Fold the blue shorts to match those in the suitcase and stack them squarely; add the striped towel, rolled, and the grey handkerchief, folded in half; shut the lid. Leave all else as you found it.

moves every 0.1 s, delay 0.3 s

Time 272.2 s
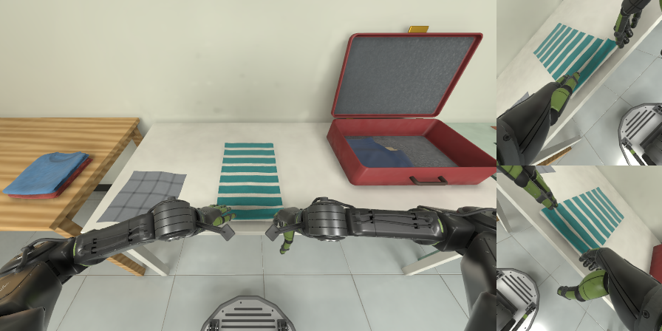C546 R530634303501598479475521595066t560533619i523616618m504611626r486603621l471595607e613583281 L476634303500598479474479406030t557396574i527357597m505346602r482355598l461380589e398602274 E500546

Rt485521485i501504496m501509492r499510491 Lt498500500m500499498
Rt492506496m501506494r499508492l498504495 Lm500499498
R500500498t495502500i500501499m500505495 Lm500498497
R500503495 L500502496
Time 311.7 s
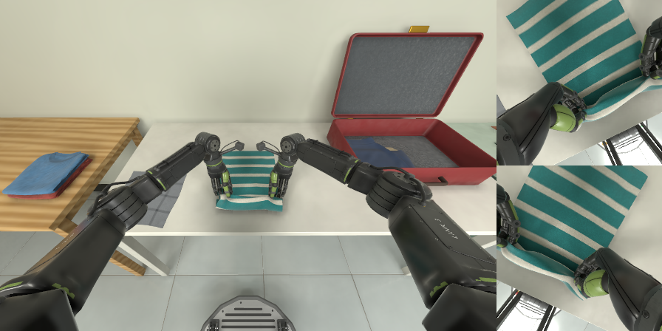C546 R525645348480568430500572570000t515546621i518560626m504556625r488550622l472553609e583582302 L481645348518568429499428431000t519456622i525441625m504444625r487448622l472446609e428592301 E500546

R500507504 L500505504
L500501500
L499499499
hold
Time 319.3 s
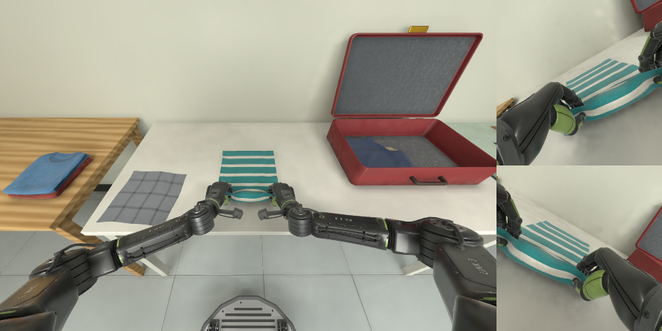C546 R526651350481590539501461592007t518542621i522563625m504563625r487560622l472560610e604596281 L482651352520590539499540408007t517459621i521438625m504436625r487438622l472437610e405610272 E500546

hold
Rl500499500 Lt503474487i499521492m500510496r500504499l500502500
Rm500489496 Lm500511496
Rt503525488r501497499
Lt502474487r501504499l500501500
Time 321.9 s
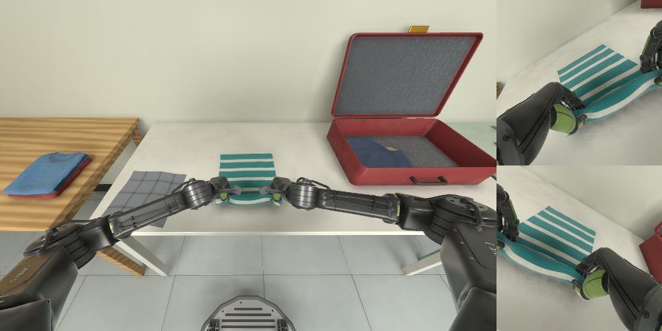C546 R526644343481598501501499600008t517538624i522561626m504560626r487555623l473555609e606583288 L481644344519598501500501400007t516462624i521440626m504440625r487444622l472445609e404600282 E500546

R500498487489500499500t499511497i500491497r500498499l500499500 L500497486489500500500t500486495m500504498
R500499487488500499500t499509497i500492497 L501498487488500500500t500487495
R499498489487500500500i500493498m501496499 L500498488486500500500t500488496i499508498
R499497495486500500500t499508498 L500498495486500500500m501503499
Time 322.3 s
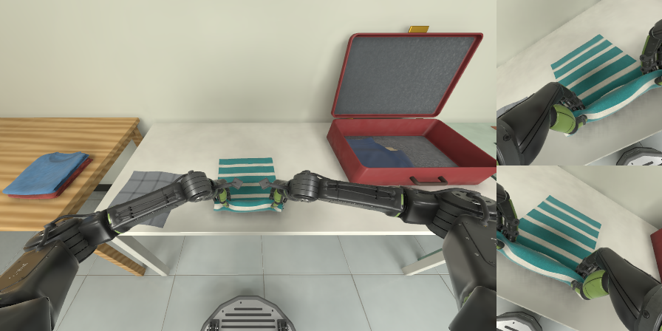C546 R526643337481597486500515599008t517536624i521560626m503559626r487554622l473555609e606580289 L482643338519597486500486401008t516463624i521441626m504440625r487445622l472445609e404598284 E500546

R499497502485500500500 L499498502486500501500
R500497507486500500500t499508498i499494498m500497499r500498500 L498498507486500501500t500488496r500502500
R499498510487500500500t499508498i499495499 L498497510487500500500t500489497i500506498
R499498511487500500500t499507498i500496499m500498499 L498497511487500500500t500490497
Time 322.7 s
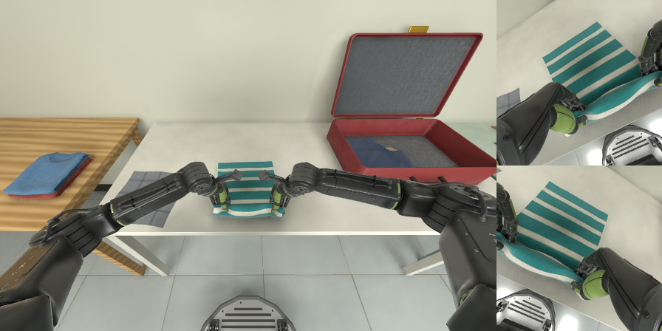C546 R526643334481591464501537593009t517534625i521559626m504558626r487554622l473554609e603578293 L481642334519591464500463407008t516464624i521442626m504440625r487445622l472445609e407597288 E500546

R498498513487500500500t499506498 L498498512487500500500t500490497i500505498
R498499514489500500500t499506499l500499500 L498499514488500500500t500491497
R497500515491500500500t499506499i500497499 L498500516490500500500
R497501516491500500500t499506499 L498500516492500500500t500491498
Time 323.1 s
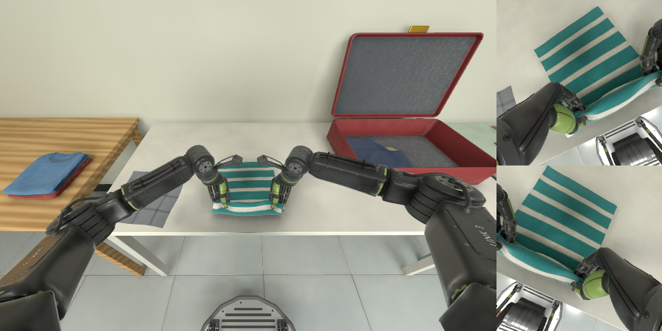C546 R525642337481583448501553585010t517533625i521558626m504558625r487552622l473554609e599578296 L481641338519583448500447415009t516465625i521442626m504440625r487446622l472445609e412595292 E500546

R498501516492500500500r500499499 L498501516492500500500t500490497
R498502515493500500500m500498500 L498501515493500500500
R498502514494500500500r500499500 L498502514494500501500
R498504514495500500500 L498504514495500501500t500491498i499504499m500502500
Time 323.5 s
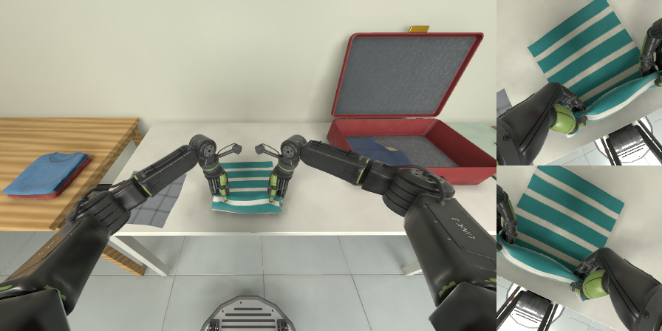C546 R524642344480574436501566576011t516532626i521558626m504558625r487552622l473553609e590578301 L480642344519574436500435424009t516466625i521443625m504441625r487446622l472445609e419592297 E500546

R499506514496500500500 L498506514496500500500
R500508512r500499500 L499507513498500500500l501501500
R500509511499500499500 L499508511t500492498i500504499r500502500
R500509510501500499500 L500509510t500493498l500501500
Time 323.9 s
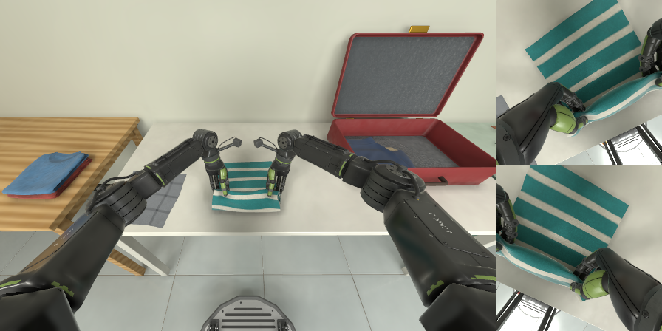C546 R524644351480567429500573569011t516532626i521558626m504557626r487552622l473553609e576579305 L479644351519567428500427432009t516466625i521442626m504441626r487446622l472445609e431589303 E500546

R500509507502500500500l500499500 L500509508502500500500t499494498i500503499
R500506504502500500500 L500506504l500501500
Lt499495498
L500499499501500500500t499495499
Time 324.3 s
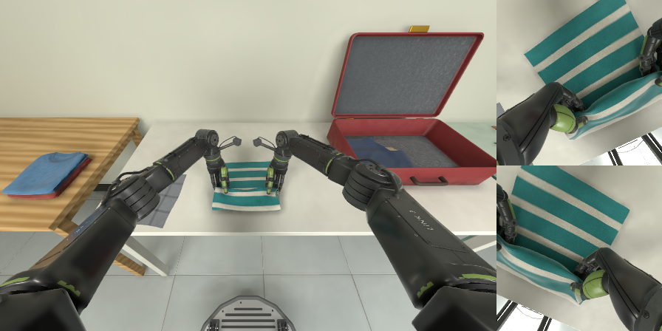C546 R524648356480567429501573569011t516532626i521558626m504557626r487551622l473553609e569580307 L479648356519567428500427432009t516466625i521442626m504441626r487447622l472446610e438587305 E500546

Lm500501500
Li500502500
hold
hold
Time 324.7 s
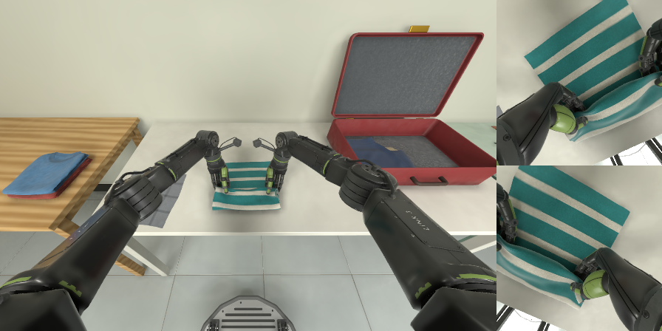C546 R523649356481568429501572569011t516532626i521558626m504557626r487551622l472552609e568580307 L479649357519568429500428431010t516467625i521442626m504441626r487448622l472446610e438587305 E500546

Li500503499
R500498498 Lm500502499
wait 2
R501496495497500500500 L500496495498500500500
R501494492495500501500t499511497i499494499m500497499 L501493491495501500500t500489497i500505498m500503499
R500494490495500501500t501522492i499489496m500494497 L501493490494501500500t501478492i499511496m500506497
R500495489494500500500t502534485i499482493m501491496 L500495489494500501500t503466485i499517493m500509496
R500497488494500500500t504540480i499479491m501489495r501499499 L500496488495500501500t504461480i498520491m501510495
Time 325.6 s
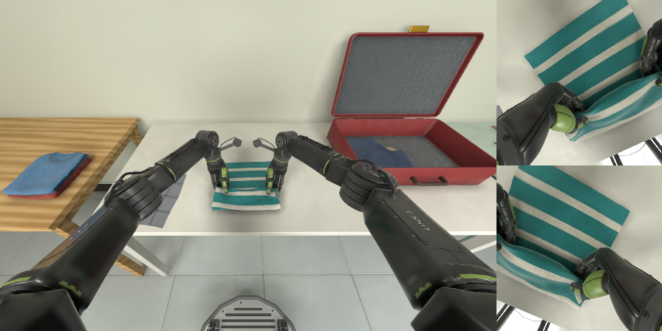C546 R524648355481566427501574567010t516532626i521558626m504557626r487551622l472552609e568580307 L479648356519566428500426432010t516467625i521442626m504441626r487448622l472446610e438587305 E500546

R500497488495500500500 L500497488495500500500
R500498487495500500500 L499498488495500500500r501502499
R500499488495499500500i503480491r500497500e498499500 L499500487495500500500
R500503489495499500500m500489495l500499500 L500503489495500500500m500510496l500501500
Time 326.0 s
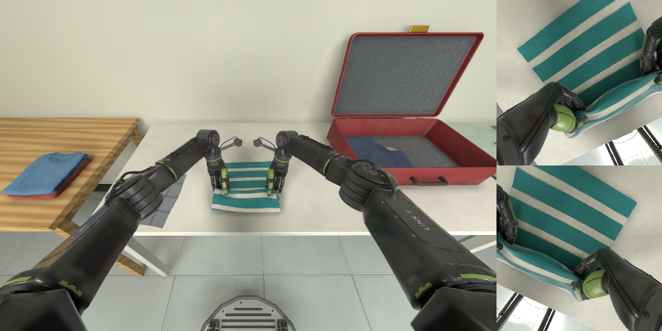C546 R524647351480560422500579561006t515535625i518555625m504556625r487552622l472552609e569581306 L479646351518560422500421439005t517463625i523444625m505442625r487447622l472446610e438587305 E500546

R500504491496500500500t505539480 L500505491496500500500
R500503494m501489495 L500503494
L500500497499500500500
R500499498 L500499498
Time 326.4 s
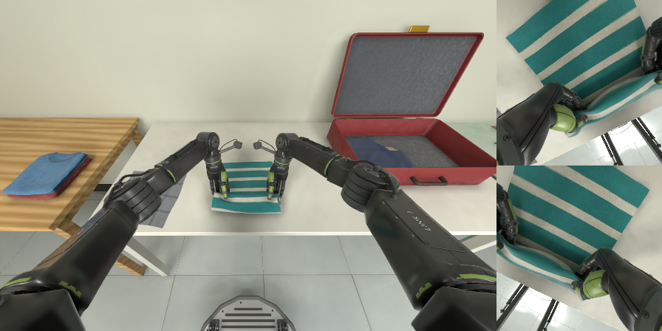C546 R524647346481554418500583555005t516535625i521555626m503556625r487551623l472551609e569581306 L479647347518554418500417445005t517463625i524444625m505443625r488447622l472447610e438589304 E500546

hold
hold
R500499504502500500500 L499498503502500500500
R500499508503500500500 L499498508503500500500
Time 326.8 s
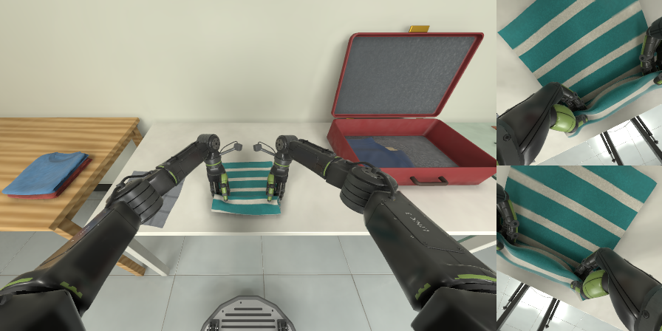C546 R524648345480553418500584554005t516535625i521555626m504556625r487551623l472551609e569582306 L479648346518553417500416446005t517463625i524444625m505443625r488447622l472447609e438589304 E500546

R500498510504500500500 L500498510504500499500
R500499509504500500500 L500499510504500500500
R500499509505500500500 L500500509505500500500
R500500509507501500500 L501500509507500500500
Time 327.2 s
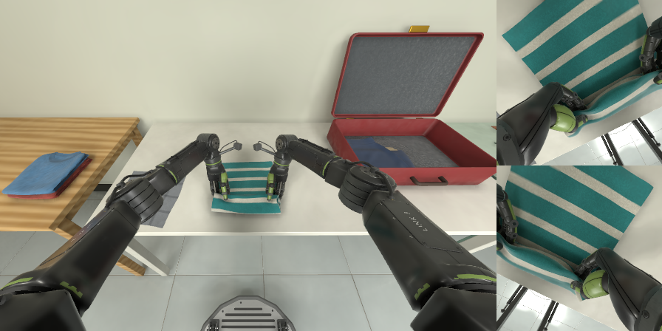C546 R524648348480555419500583556005t517535625i521555626m504556625r487551623l472551609e567581306 L479648348518555419500417444005t517463625i524444625m505443625r488447622l472447609e439588305 E500546

R500500509508501500500 L500500509508500500500
R500500508507500500500t503539481 L500500508507500500500t503463481
R500500506505500500500t502531487i499485494m500492496r500500499l500502500 L500500506505500500500t501471487i496515494m499508496r500501500l500498500e500496502
R500500504504500500500t500512495i499496497m500499498r500506499l498508500 L500499505504500500500t499489496i497505498m499502499r500496500l500495500
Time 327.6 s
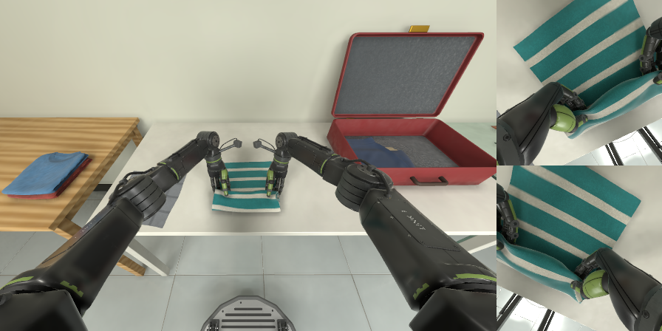C546 R524649353480562425501577564005t517535625i521555626m504556626r487551623l472551609e567580307 L479648354519563424500423436005t517463625i524444625m505442625r488447622l472447609e439587305 E500546

R500499504503500500500t498499499i499503499m500503499r500508499l500508500 L499499504503500500500t498502500i498498500m499498500r500493499l500493500
R500499503503500500500t498497499i499503499m500503499r501508499l501509500 L500499503503500499500t499505500i499496500m500497500r500492499l499492500
R500498502506500500500t498496500i500504500m500504500r501507499l501507500 L500498502506500500500t499505499i499495499m500496499r500492499l500494500
R501498502509500500500t498495500i500506500m500506500r500506500l500507500 L500498502509500500500t499505499i499496499m500496499r500495500l500494500
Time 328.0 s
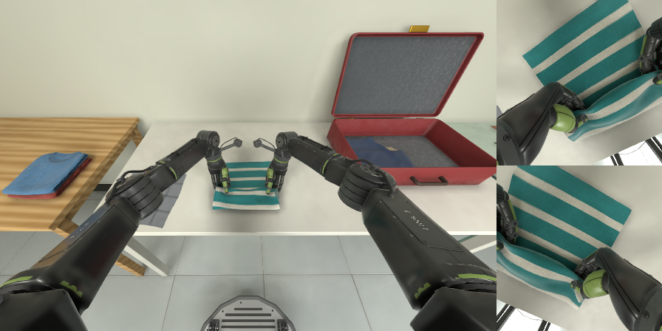C546 R524649357480568429500572569008t517535625i521558626m504558626r487555622l471556609e567580307 L479649357518568429500428431007t516464625i522442626m504441626r487444622l472444609e439586305 E500546

R501497502512500500500t498495500l500505500 L500497501511500500500t499505499i499496499m500496499r500497500l501495500
R500497501513500500500t499495500i500504500m500506500r500504500l500505500e522496496 L500497501513500500500t500504500i500496500m500496500r500497500l500494500
R500497500513501500500t500498500 L500497501513500500500
R500496501513501500500t501497500i500503500m500503500r500504500l500504500 L500497501513499499500t500503501i501496501m500496501r500496500l500495500
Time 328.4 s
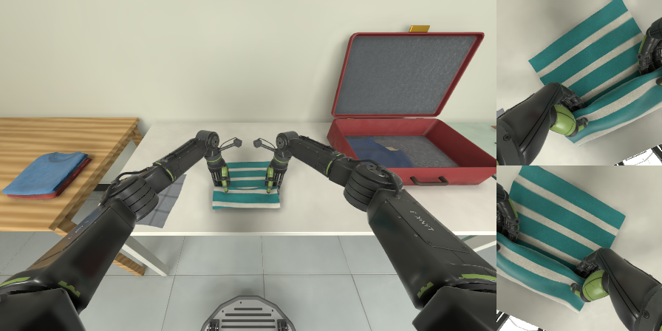C546 R524649359481575436500565576020t515529625i521565625m504564625r488564622l472565609e574580306 L479649359518575436499435424019t515471624i521436625m504436625r487436621l472435609e432588303 E500546

R500496502513500500500l500503500 L500497501513499499500
R500495502513500500500t500496500i500504500m500503500r500504500l500504500 L500496501513500500500t500504500i500496500m500496500r500495500l500496500
R500495501512500500500t500497500m500502500l500503500 L500496501512500500500
R500496501511500500500 L500496501511500499500
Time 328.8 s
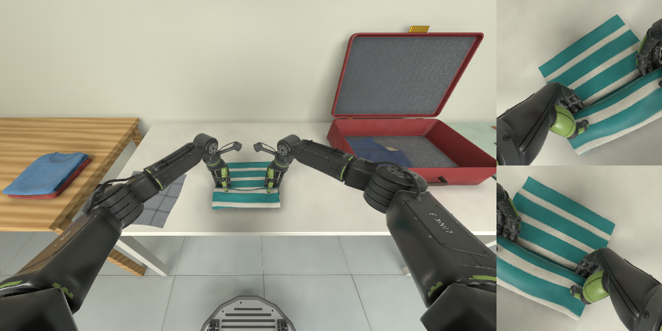C546 R524649360481586453501548588029t515525624i521568625m504569625r488569622l472570609e583579303 L479649361519586453500452412028t515475625i521432625m504432625r487432621l472429609e424591300 E500546

R500497501507500500500 L500497500507500499500
hold
hold
hold
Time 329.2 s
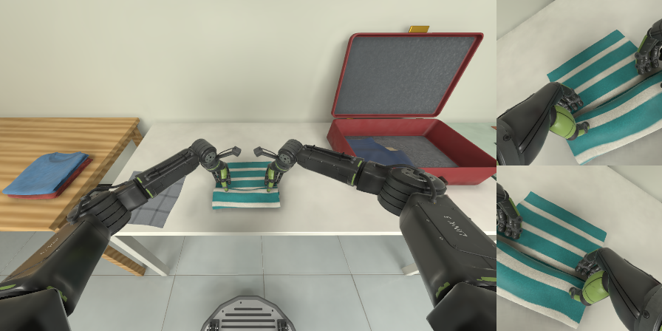C546 R524648362481593468501533595034t515522624i521572625m504572625r488572622l472574609e588578302 L479648362519593468499468405034t515478624i521428625m504429625r487428621l472426609e419593297 E500546

R500490497506500500500t500498500i500502500m500502500r500502500l500502500 L500490498506500501500t500502500i500498500m500498500r500498500l500498500
R501482495513500500500t500496500i500504500m500504500r500504500l500504500 L500482496513500501500t500504500i500496500m500496500r500496500l500496500
R501479493516500500500l500504500 L500480494516500500500
R500481492517500501500t500496500i500504500m500504500r500504500l500504500e518495492 L500482493516500500500t500504500i500496500m500496500r500497500l500496500
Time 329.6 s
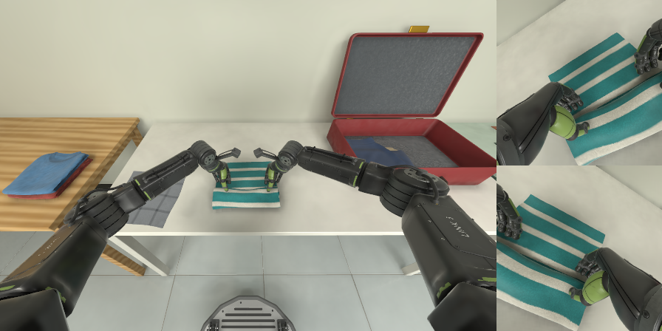C546 R524648362481593470501531595035t515522624i521572625m504572625r488572622l472574609e590578301 L479647362519593470499469405035t515478624i521428625m504428625r487427621l472426609e417593296 E500546

R499484490516500501500 L500485491515500500500e484501490
R500487486515500500500t500496500i500503500m500504500r500504500l500504500 L500487487514500500500t500504500i500497500m500496500r500497500l500496500
R500490480515500500500 L500489481515500500500
R500491476515500500500t500496500i500503500m500503500r500504500l500504500 L500491475515500500500t500504500i500496500m500496500r500496500l501496500
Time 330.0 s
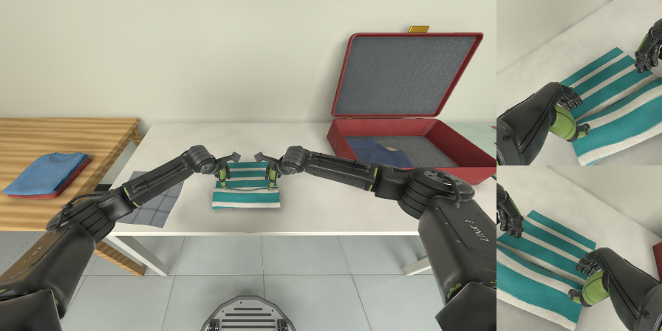C546 R524639361481598494501507600044t515517624i521577626m504577625r488577622l472579610e598576297 L479639362518598493500493400044t515483624i521423625m504424625r487423621l472421610e409593292 E500546

R500493474515500500500i500503500m500502500 L500493473515500499500i500497500
R500496475515500500500t501496500i500504500m500504500r500504500l501503500 L500496474515500499500t501504500i500496500m500496500r500496500l500496500
R500499477514500500500i500503500e507514487 L500499477514500500500i500497500
R500501478514500500500t500495500i500504500m500505500r500504500l500504500e505514488 L500501479514500500500t500504500i500496500m500496500r500495500l500497500
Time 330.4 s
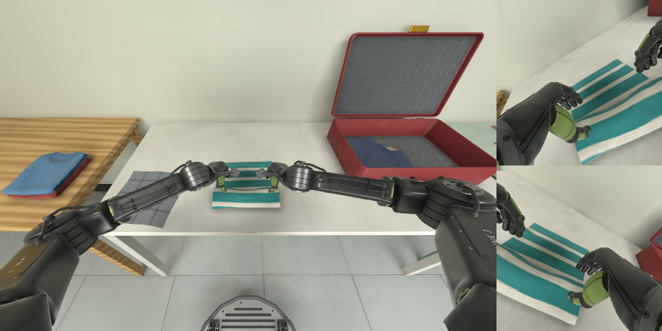C546 R524636354481597513501487599051t514514624i521579626m504580625r487581622l472583610e603578292 L479635355518598512500513401051t514486624i521421625m504420625r487420621l472417610e404596286 E500546

R500503479514500500500m500503500e503516488 L500503479514500500500t500503500i500497500
R500504480512501500500 L500504480512500500500
R500502488508500500500i500501500 L500502487508500500500
Ll500499500
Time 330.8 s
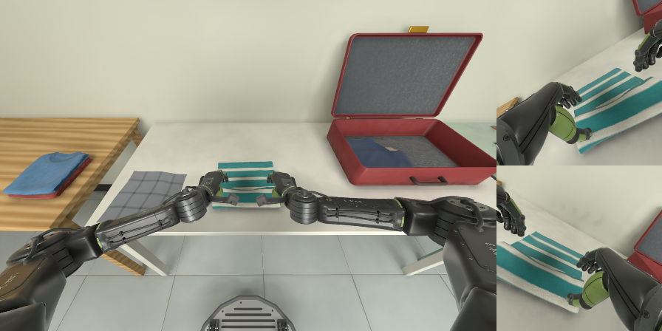C546 R523635344480591537501463593061t515509624i521585626m504585625r487586622l472588609e607587285 L479634345519591536500537407061t515491624i521415625m504415625r487414621l472412609e399603274 E500546

hold
hold
R500499499
hold
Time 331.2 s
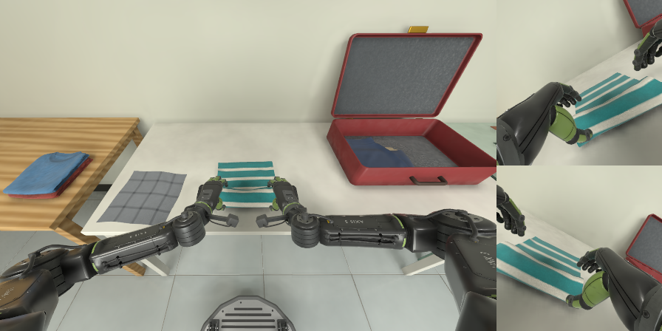C546 R524636341480587545501454589064t515507624i521586626m504586625r487586622l472589609e608589284 L479635341519587545499546411063t515492624i521414625m504414625r487413621l472412609e398605271 E500546

R499501500499501500500t500498500i500503500m500503500r500503500l500502499 L499501501499500500500t500503500i500497500m500497500r500498500l500497499
R498507504498501499500 L498507504
R497511506498500499500t500496500i500504500m500504500r500504500l500504499 L497511506498500500500t500504500i500496500m500496500r500496500l500496499e499497502
R497511506498500500500 L498512506498501499500t500503500
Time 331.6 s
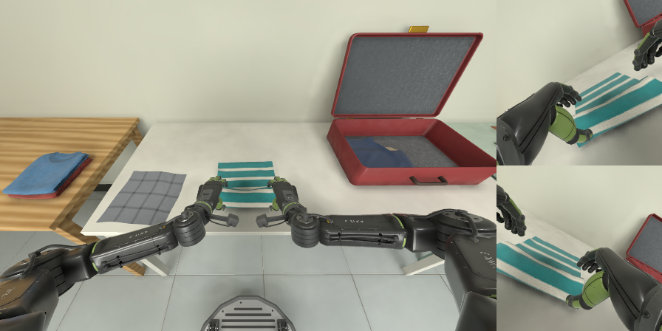C546 R524636341481587545501454589064t515507624i521586626m504586625r487587622l472589609e607590284 L479635341519588544499545411063t515492624i521414625m504414625r487413621l472412609e398605271 E500546

R498511505498500500500t500496500i500504500m500504500r500504500l500506498 L498511505498500499500t500504500i500496500m500496500r500496500l500497499
R499512504498500500500 L498512504498500500500
R499512503t500499500i500501500m500501500r500501500l500502499 L499512503t500501500i500499500m501499500r500499500l500499500
R500512502 L500512502
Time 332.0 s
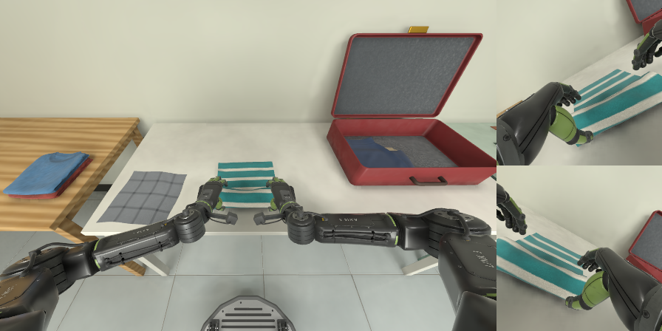C546 R522641343481589542501457590072t515503625i521590626m504591625r487591622l473591609e605591285 L478641344520589542499543410072t515497624i521410625m504409625r487409621l472407608e398605271 E500546

R500512502501500500500t501503500m500499500r500498500l500499501e496504501 L501512502t500496500i500502500m500501500r500502500l500502501
R500511502t501513501i500494501m500496500r500498500 L500511502t500489501i500506501m500503500
R500508503500500500500t500504500i500496500m500495500r500496500l500496501 L500508502t500496500i500503500m500502500r500504500l500503501
R500505502498500500500 L500504502499500500500t501485499i500509500m500505500
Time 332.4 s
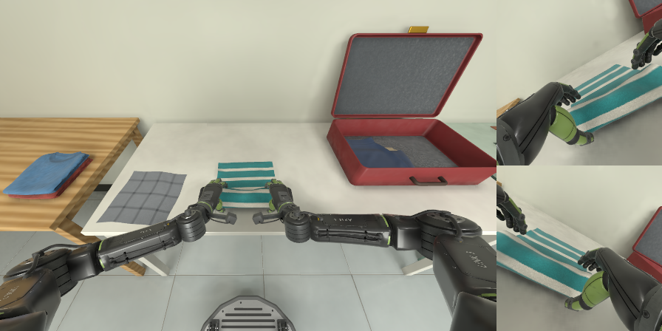C546 R522647345481589541501459591076t515502624i521592626m504592625r487593622l473593607e603593285 L478646346520589540499541409075t515498624i521408625m504408625r487407621l472406608e400607270 E500546

R500501502497500500500t500499499i500499499m500496500r500495500l499498500 L500502502497500500500t500500499i500502499m500505500r500505500l500504501
R500500502497500500500t500499500i500501500m500499500r500494500l499498500 L500500502497500500500t500495500i500503500r500507500l500506501
R500501502497500500500t501515499i500493500m500496499r500494500l499498499 L500500502498500500500t501481497i500511499m500508499r500509500l500508500
R500501502t502530496i499484499m500491499r500495500 L500500502498500500500t502469493i499518498m500510498
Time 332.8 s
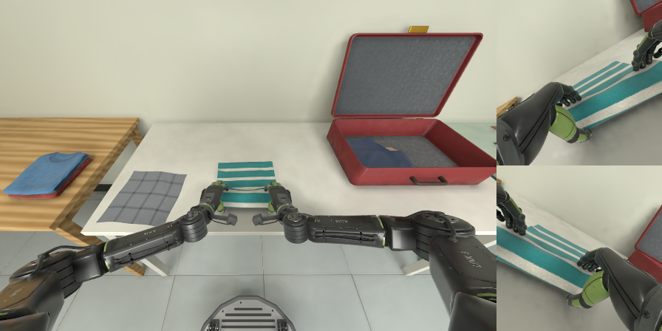C546 R522650346481590540501459591065t515508625i521588626m504588625r487589622l473587610e602594285 L478650347519590540499541409062t515489625i521414626m504411625r487411621l472410609e400607270 E500546

R500500502499500500500t502537491i499479497m500488498r500496500l500499498 L500500502t502470491i499518497m500512498r500506500l500506500
R500500502t502528491i500482496m500486498r500491500l500493499 L500500502499500500500t501487496m500510499r500509500l500508500
Rt500510497i500489498m500488499r500488500l500488500 L500501502t500498500i500504499m500506500r500507500
R500500501499500500500t499495503i500497500m500493500r500488500l500489500 Lt499510504i500498501m500500501r500501500l500501500
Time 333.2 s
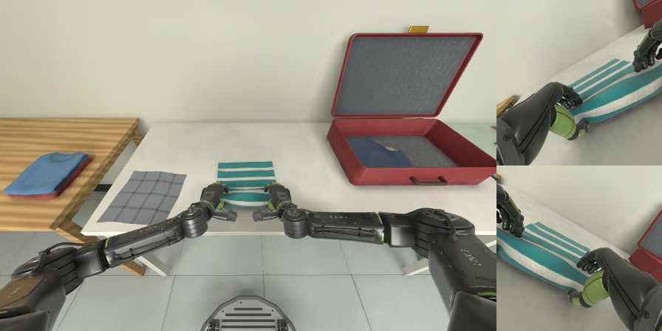C546 R522651348481591537501463593034t517529623i521576625m504580625r487582622l472583609e602593286 L478650348520591536499537407022t517463620i521430624m504422624r487421621l472419609e401606272 E500546

R500500501t499493504i500498501m500497501r500493500l500494500 L500500501t498519506i501494502m500497502l500498500
R501500502t498488504i500503501m500502501r500499500l500501500 L500499502t498521505i501493502m500496502r500497500l500497500
Rt498484504i500506502r500502500l500504500 L500499502t499512502i500498501m500500501r500502500l500501500
R500500502t499485503i500506501m500504501r500503500l500504500 L500500502t500504500
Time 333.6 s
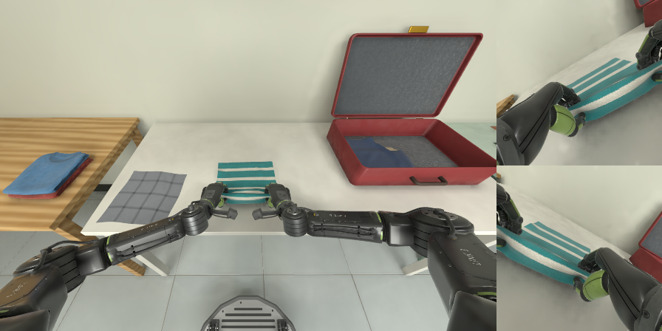C546 R522651348481592536501464593010t517542619i521566623m504569624r487572622l472572609e602593286 L478651349520591535499536407015t517461620i520433624m504429624r487427621l472425609e401606273 E500546

R500500502t499492502i501501501m500500501r500499500l500499500 L500500502t500493499i500502500m500501500r500506500l500506500
R500500502501500500500t500498500m500499501l500498500 L500500502t501482496i500507498m500503499
R500500502t500504500i500496501m500496501r500495500l500495500 L500500502501500500500t503471491i500513496m500506498
R500500501501500500500t501510498i500497499m500499499r500494500l500495500 L500499501t504468487i499517495m500508497r500503500l500502500
